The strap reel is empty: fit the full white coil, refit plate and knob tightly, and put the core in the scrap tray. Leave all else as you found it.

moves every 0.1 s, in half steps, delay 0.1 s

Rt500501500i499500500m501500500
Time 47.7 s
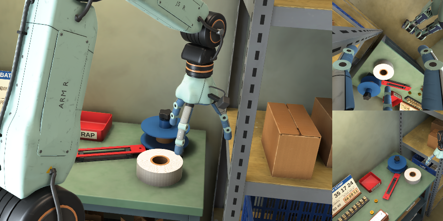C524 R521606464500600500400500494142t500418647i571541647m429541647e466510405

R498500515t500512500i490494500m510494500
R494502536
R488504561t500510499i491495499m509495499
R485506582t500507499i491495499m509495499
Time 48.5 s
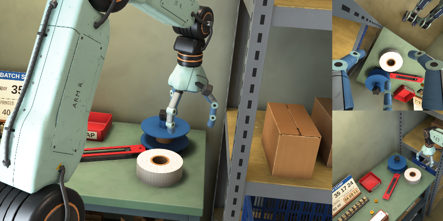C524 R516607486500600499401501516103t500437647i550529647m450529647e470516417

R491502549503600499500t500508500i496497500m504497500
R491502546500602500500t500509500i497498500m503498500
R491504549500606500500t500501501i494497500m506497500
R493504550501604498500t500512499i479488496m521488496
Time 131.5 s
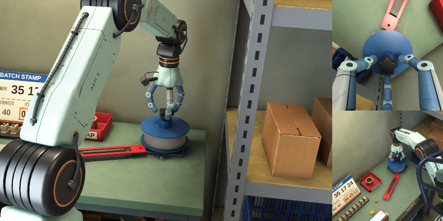C524 R506628543500600500476500597055t500465647i531518647m469518646e472536468

R500500500500388500500
R500500500500390500500
R500500500500390500500
R502498501500390500500
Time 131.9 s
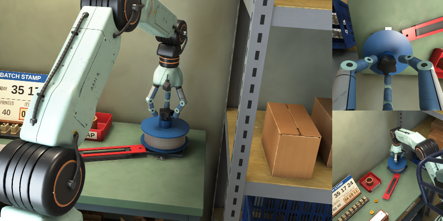C524 R506628543500600500412500547055t500465647i531518647m469518646e472536468

R502498501500390500500
R500500500500392500500
R498500499500392500500
R500500500500390500500
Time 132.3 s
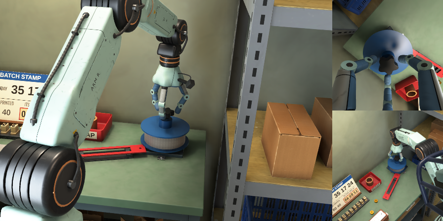C524 R506627543500600500406500466055t500465647i531518647m469518646e472536468

R500500500500396500500
R500500500500434500500
hold
hold
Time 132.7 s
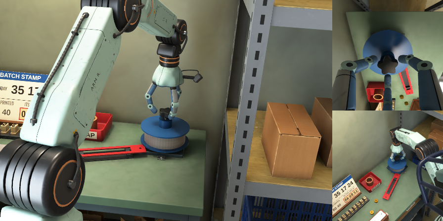C524 R506627543500600500441500419055t500465647i531518647m469518646e472536468

hold
Rt500505500i495497500m504498500
R500500500500502500500
R500500500500504500500t500505500i495497500m504498500
R500500500500504500500t500505500i495497500m504497500
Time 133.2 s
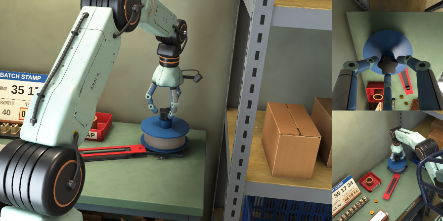C524 R506627543500600500441500420047t500469647i527516647m472516646e472536468

R500500500500506500500t500505500i495497500m504497500
R500500500500516500500t500505500i499500499
R500500500500552500500t500502500i497498499m501499500
R500500500500590500500t500513494i481490491m516491493
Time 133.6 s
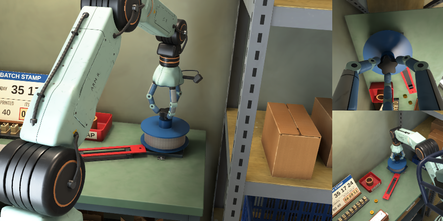C524 R506627543500600500431500427042t500472647i526515647m475515647e472536468

R500500500500606500500t500523489i469483483m527484485
R500500500500610500500t500525487i467482480m529482482
R498500499500612500500t500527486i464480477m532481479
R497498501498612499500t500530484i462479474m535480476
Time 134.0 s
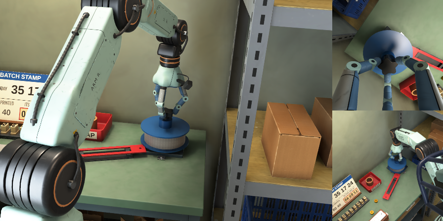C524 R507628543500600500400500497038t500474646i525514646m477513646e472536468

R499498502498610499500t500531483i461478472m537479474
R499498502500608500500t500531482
R499498502500610500500i460479472
R499498502500610500500
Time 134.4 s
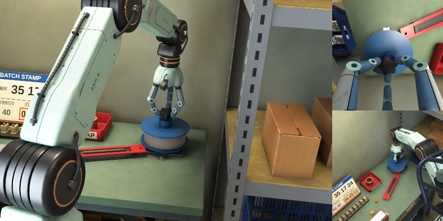C524 R507628543500600500431500572037t500474646i525513646m477513646e472536468

R499498502501610498500
R499498502501610498500
R499498502500610500500
R499498502500608500500
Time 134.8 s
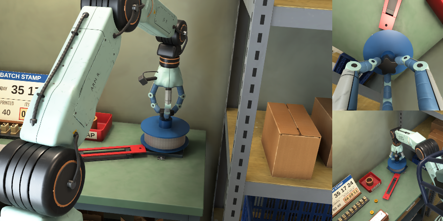C524 R506628543500600500508500600037t500474646i524513646m477513646e472536468

R501498503500608500500
R501498503500610500500
R501498503498610499500
R501498503498608499500
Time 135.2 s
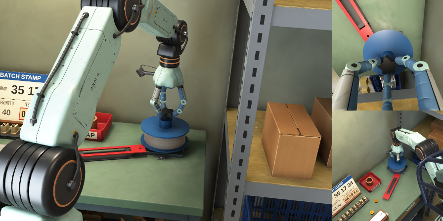C524 R506628543500600500578500562037t500474646i524513646m477513646e472536468

R501498503501610498500
R501498503501610498500
R502498501500610500500
R502498501500610500500m538480474
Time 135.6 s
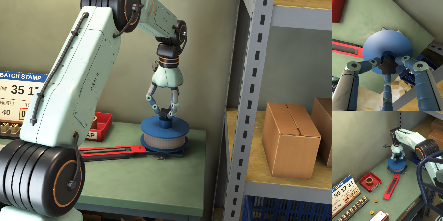C524 R506628543500600500599500483037t500475646i524514646m476513646e472536468

R502498501500608500500
R502498501500610500500
R502498501498610499500
R500498500498610499500
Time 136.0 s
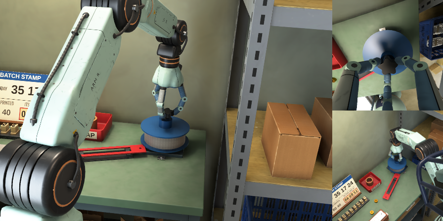C524 R506628543500600500554500416037t500475646i524514646m476513646e472536468

R501498498501608498500
R501498498501602498500
R500498500500564500500
hold
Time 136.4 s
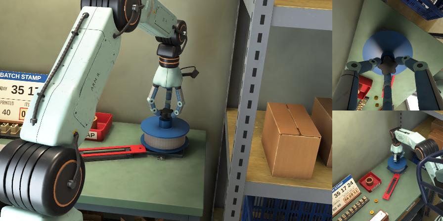C524 R506628543500600500481500402037t500475646i524514646m477513646e472536468

R501498498500504500500t500525487i466482479m532483479
Rt500521490i470484483m528486484
hold
Rt500518493i475487488m524488488
R500498500500498500500t500506498i491495497m509496497
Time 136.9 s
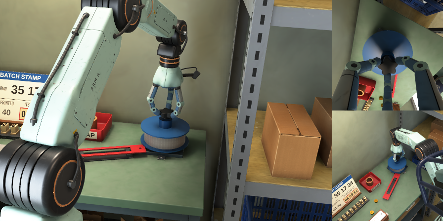C524 R506628543500600500477500403038t500474646i524514646m476514646e472536469

Rt500499500i501500500m499500500
R500500500500494500500t500497500i502501500m498501500
R500500500500486500500t500496500i504502500m497502500
R500500500500450500500t500493500i506503500m495504500
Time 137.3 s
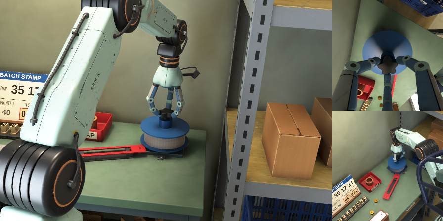C524 R506628543500600500481500402044t500471646i526515647m474514646e472536469

R500500500502410501500i504503500m495504500
R498500499502394501500m497502500
R500500500500390500500
R500500500500390500500
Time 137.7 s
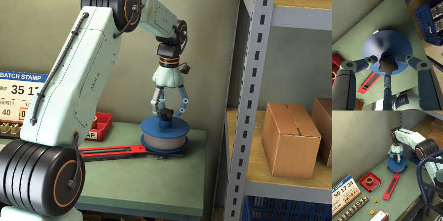C524 R506628543500600500545500411055t500465646i531518647m469518646e472536468

R500500500499390502500
R500500500499392502500
R500500500500392500500
R500500500502392501500
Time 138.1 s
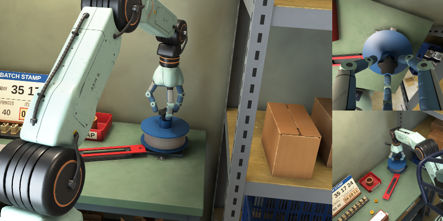C524 R506628543500600500596500473055t500465646i531518647m469518646e472536469

R500500500500388500500
R500500500500388500500
R500500500499390502500
R500500500499392502500
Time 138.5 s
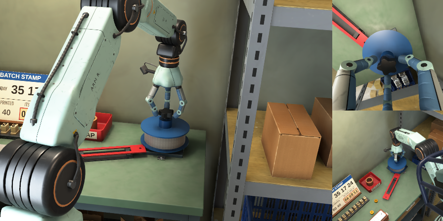C524 R506628543500600500584500554055t500465646i531518647m469518646e472536468

R500500500500390500500
R500500500500388500500
R500500500500390500500
R500500500499390502500
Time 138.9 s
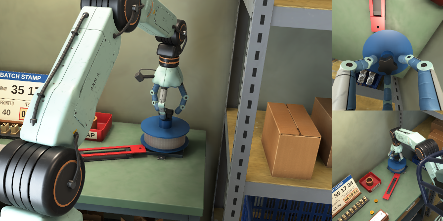C524 R506628543500600500516500599055t500465646i531518647m469518646e472536468

R500500500499392502500
R500500500500390500500
R500500500502390501500
R500500500500390500500
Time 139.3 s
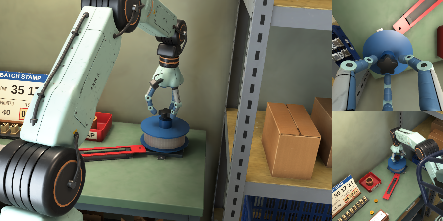C524 R506628543500600500439500579055t500465646i531518647m469518646e472536468

R500500500500388500500
R500500500500390500500
R500500500500390500500
R500500500500390500500
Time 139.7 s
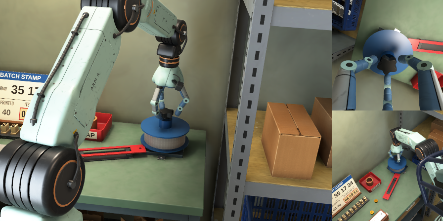C524 R506628543500600500400500507055t500465646i531518647m469518646e472536468

R500500500499392502500
R500500500499392502500
R500500500500398500500
R500500500500436500500
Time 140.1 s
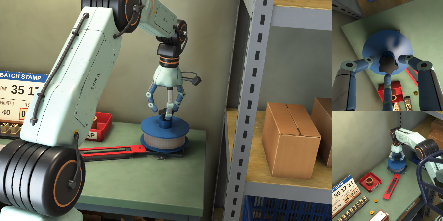C524 R506628543500600500427500431055t500465646i531518647m469518646e472536469

hold
R500500500500496500500
hold
hold
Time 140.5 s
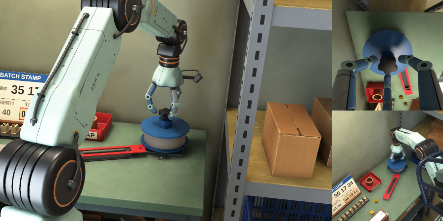C524 R506628543500600500442500419055t500465646i531518647m469518646e472536469

R500500500502502501500t500505500i495497499m504498500
R500500500502504501500
R501500498500504500500t500505500i495497500m504498500
R500500500498504499500t500504500i496497500m504498500
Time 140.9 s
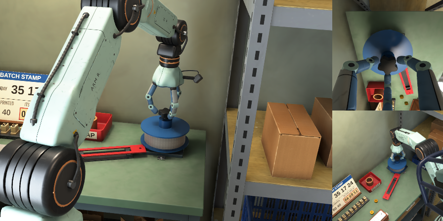C524 R506628543500600500440500420047t500469646i527516646m472516646e472536468

R500500500500506500500t500504500i496498500m504498500
R500500500500516500500t500499500i500499500m504498500
R500500500500552500500t500505499i493496498m506496498
R500500500500590500500t500518493i477487489m521487489
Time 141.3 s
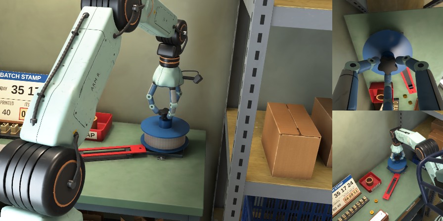C524 R506628543500600500431500427043t500471647i526514647m475515647e472536468

R500500500500606500500t500530485i464481477m533480478
R500500500498608499500t500532482i461479472m537478473
R500500500498608499500
R500498500501610498500i462480473m536477474
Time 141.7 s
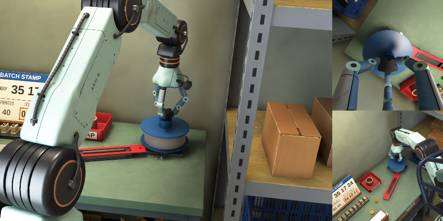C524 R506628543500600500400500497038t500474646i524513646m477515646e472536469

R500498500501610498500
R499498502500610500500m535476474
R499498502500610500500
R499498502500610500500
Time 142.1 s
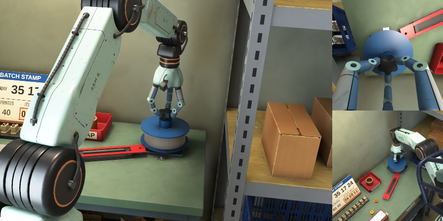C524 R507628543500600500432500573038t500474646i523513646m477515646e472536468

R499498502500608500500
R499498502500610500500
R499498502498610499500
R499498502498610499500
